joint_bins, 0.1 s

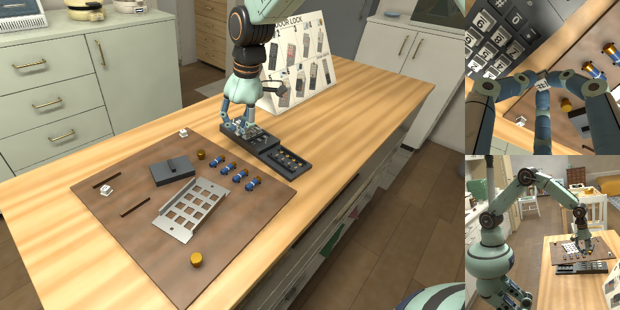R joints 15 37 88 5 44 -120, 534 -146 85, 5 0 -100, -21 98 -1, 14, tips 0 -16 147, 12 7 146, -13 8 147. Torso joints 262. Base. Camera 148 299 467, 52 -57 -63, -72 -70 4

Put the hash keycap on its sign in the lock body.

137 130 128 131 127 108 0 128 128 128 128 128 128 128 128 128 128 128 128 128
